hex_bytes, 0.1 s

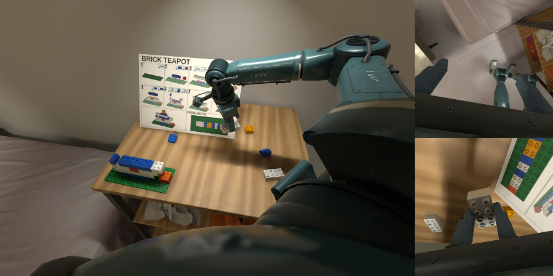R 82 432 481, 25 97 7, -26 0 96, 31. L -548 249 20, 0 100 0, 78 0 63, 110. Base. Head -39 46. Camera 546, 0 72 69, 100 0 0

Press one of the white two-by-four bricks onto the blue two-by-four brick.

9127BF79881281486DFFF800800800800800800000800800800800800
